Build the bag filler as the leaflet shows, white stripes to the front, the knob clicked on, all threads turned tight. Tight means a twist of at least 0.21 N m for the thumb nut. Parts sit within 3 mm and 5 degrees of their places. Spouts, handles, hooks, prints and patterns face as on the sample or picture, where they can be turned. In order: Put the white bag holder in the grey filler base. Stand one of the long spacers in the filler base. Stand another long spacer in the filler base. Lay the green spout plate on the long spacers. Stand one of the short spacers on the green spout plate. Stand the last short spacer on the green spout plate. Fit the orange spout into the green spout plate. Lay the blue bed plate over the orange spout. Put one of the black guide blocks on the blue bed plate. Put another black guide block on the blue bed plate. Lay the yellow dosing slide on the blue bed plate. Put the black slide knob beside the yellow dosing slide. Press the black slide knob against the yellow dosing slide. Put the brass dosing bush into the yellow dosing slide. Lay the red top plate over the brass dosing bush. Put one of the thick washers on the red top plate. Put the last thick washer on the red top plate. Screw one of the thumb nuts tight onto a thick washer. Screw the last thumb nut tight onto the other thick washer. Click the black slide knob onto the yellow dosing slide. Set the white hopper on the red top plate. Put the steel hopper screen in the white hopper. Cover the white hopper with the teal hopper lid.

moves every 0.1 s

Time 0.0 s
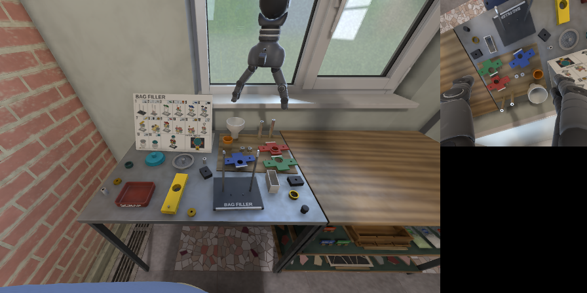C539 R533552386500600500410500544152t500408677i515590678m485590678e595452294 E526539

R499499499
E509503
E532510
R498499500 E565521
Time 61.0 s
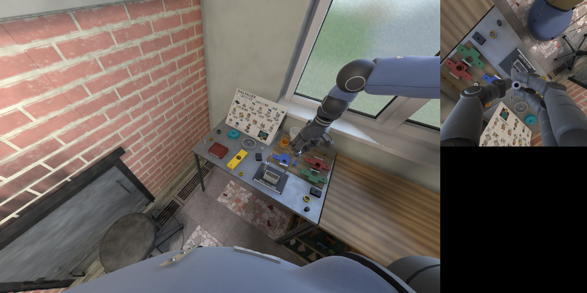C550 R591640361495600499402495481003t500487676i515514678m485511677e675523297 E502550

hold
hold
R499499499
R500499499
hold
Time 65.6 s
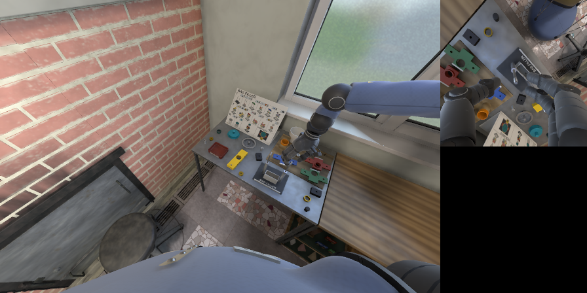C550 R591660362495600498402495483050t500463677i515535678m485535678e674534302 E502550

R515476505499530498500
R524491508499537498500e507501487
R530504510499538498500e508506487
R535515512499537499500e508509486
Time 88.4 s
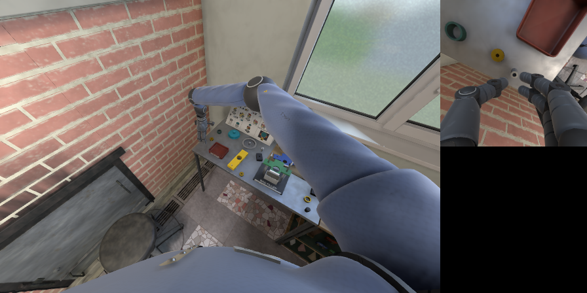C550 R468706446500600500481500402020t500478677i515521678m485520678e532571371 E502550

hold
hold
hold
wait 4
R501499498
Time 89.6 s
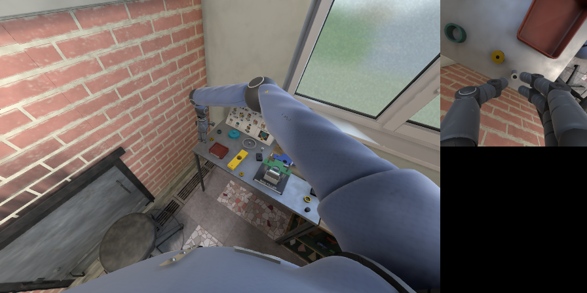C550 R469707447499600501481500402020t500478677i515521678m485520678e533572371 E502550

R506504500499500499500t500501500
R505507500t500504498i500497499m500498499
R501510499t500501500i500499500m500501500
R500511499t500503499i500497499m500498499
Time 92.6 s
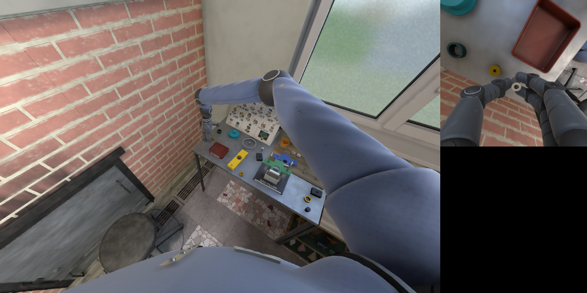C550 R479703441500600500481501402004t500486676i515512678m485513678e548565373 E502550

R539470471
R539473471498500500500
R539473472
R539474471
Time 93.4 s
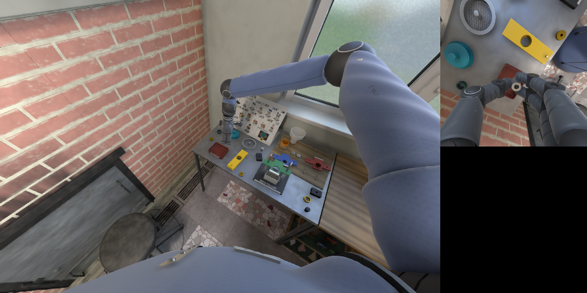C550 R509682419500600500482499402004t500486676i515512678m485513678e594546368 E502550

R540474471e543480484
R539474471
R539473471498500500500
R539473471
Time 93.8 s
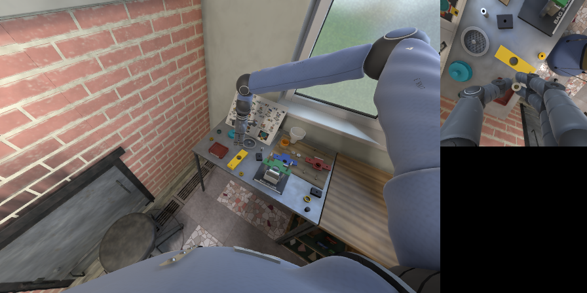C550 R528670405499600499482499402004t500486676i515512678m485513678e614536360 E502550

R541473470
R539474471
R540474470498499499500e538483473
R539474471e538483471
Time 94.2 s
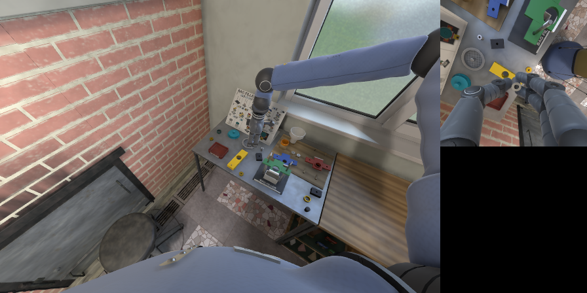C550 R542660395499600498482498402004t500486676i515512678m485513678e632529348 E502550

R539474471498500500500e539487468
R537478472e537491468
R534482475e532493470
R527489480e523497477
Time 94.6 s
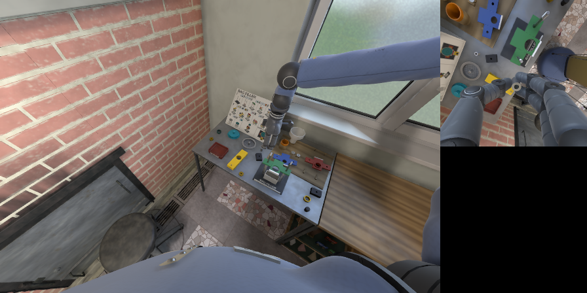C550 R560650382499600497482497402004t500486676i515512678m485513678e647524335 E502550

R517496487
R507500494
R501501498
R499499499499500499500
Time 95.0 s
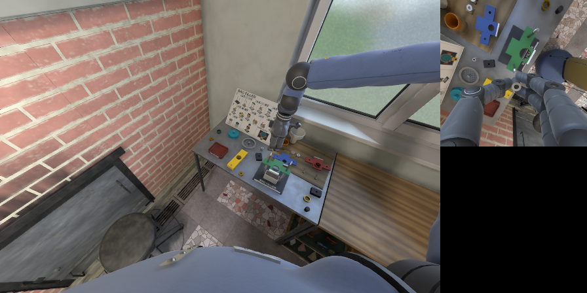C550 R565650379499600496482496402004t500486676i515512678m485513678e651524331 E502550

hold
hold
hold
hold
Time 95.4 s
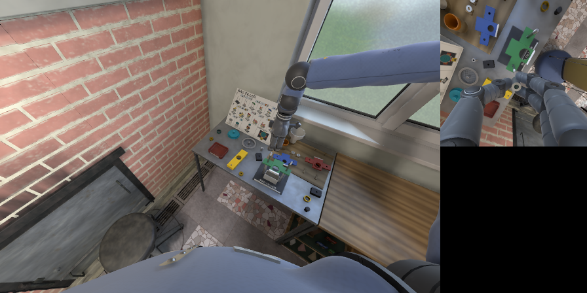C550 R565650378499600496482496402004t500486676i515512678m485513678e651524331 E502550

R499499499
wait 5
R498498499
hold
hold
hold
R501503499
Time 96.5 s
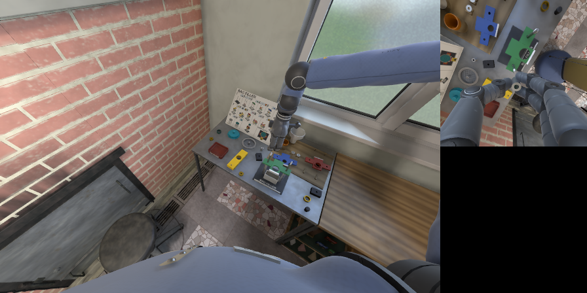C550 R565650378500600496482496402004t500486676i515512678m485513678e651524331 E502550

R503507498
R504510498
R504510498501500500500
R503510499
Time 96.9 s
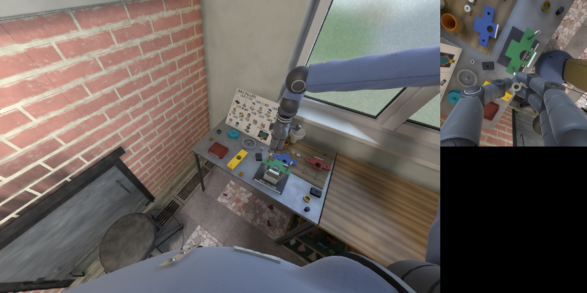C550 R567653378500600496482496402004t500486676i515512678m485513678e652527331 E502550

R500508499
R498505499
R498504499
R499503499
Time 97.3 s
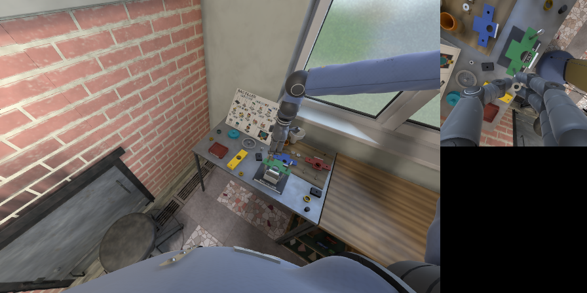C550 R567657378499600496482496402004t500486676i515512678m485513678e652529331 E502550

R499503498
Rm500493497
hold
R499498499
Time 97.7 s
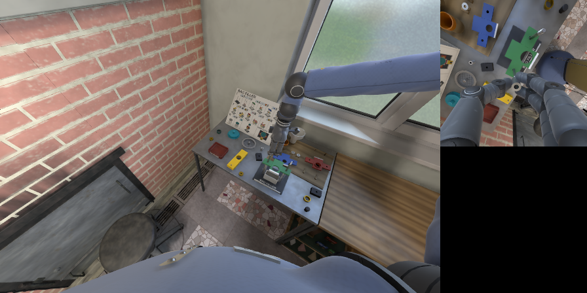C550 R567658378499600496482496402004t500486676i515512678m485513677e652529331 E502550

hold
R499499499
R500503499500500501500
R500508499500500502500
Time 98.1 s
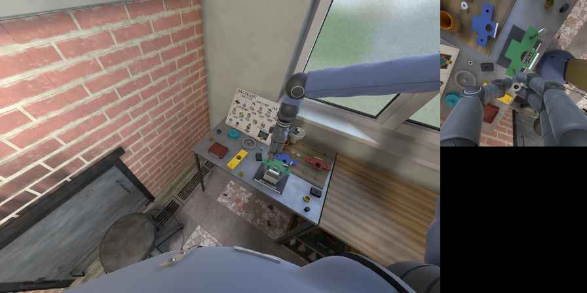C550 R568659378499600496482496402004t500486676i515512678m485513677e653530331 E502550

R501510499501500503500
R500508499e506506495
R499506499e502505499
R499505499500500500500e501504500
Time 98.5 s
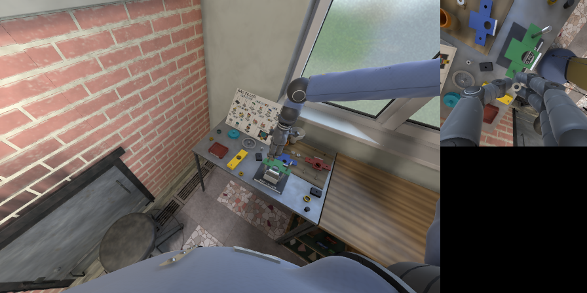C550 R568663378496600497482496402004t500487676i515512678m485513677e654532330 E502550

hold
hold
hold
hold
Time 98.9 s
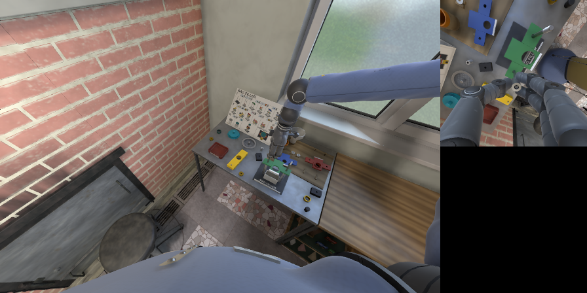C550 R568664378496600497482496402004t500487676i515512678m485513677e654533330 E502550

R498504499500500499500
R497511500500500497500
R497518500
R498521500500500498500
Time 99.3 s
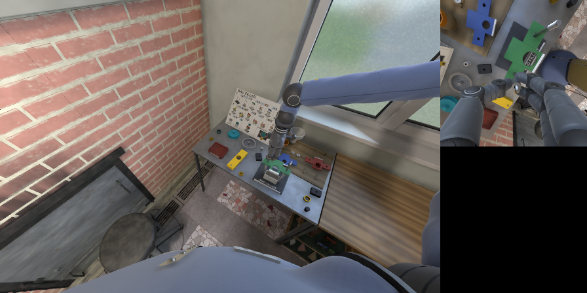C550 R567670378499600496482496402004t500487676i515512678m485513677e652535333 E502550

R499523499
R499523499e495513506
R499517499
R499511499
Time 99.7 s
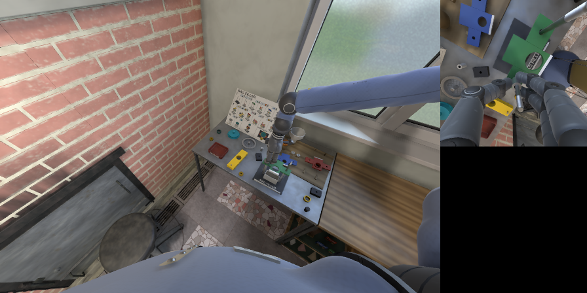C550 R567679378500600496482496402004t500487676i515512678m485513677e649540335 E502550

R499504499
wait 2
Rt500506498i500495498m500494498
Rt500502499i500498499m500498499
Rt500499500i500501500m500501500
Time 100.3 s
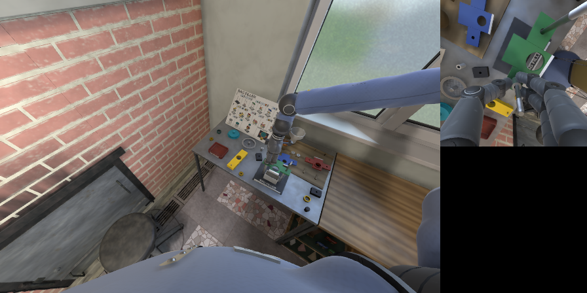C550 R567680378499600497482496402005t500486676i515513678m485514678e650541336 E502550

Rt500498500i500502500m500502500
Rt500497500i500503500m500503500
Rt500496500i500504500m500504500
hold
hold
